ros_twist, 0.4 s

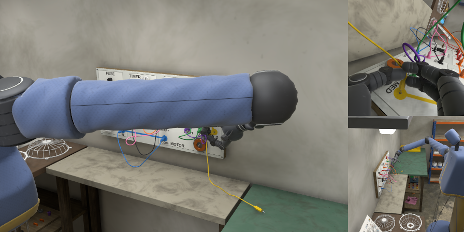R 831 -373 1024, 20 85 -49, -16 52 84, 0, tips 0 -12 159, 15 2 160, -15 10 161. Base. Camera -398 -933 1526, 83 48 -29, 50 -87 -1

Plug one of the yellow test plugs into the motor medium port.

twist: {linear: {x: 0.001, y: -0.030, z: 0.015}, angular: {x: 0.00, y: 0.00, z: 0.00}}
gripper: {position: 0.000}
thumb: {thumb_x: 0.000, thumb_y: 0.006, thumb_z: -0.004}
index: {index_x: 0.000, index_y: -0.005, index_z: -0.004}
middle: {middle_x: 0.000, middle_y: -0.002, middle_z: -0.002}
cmd_vel: {linear: {x: 0.000, y: 0.000}, angular: {z: 0.002}}
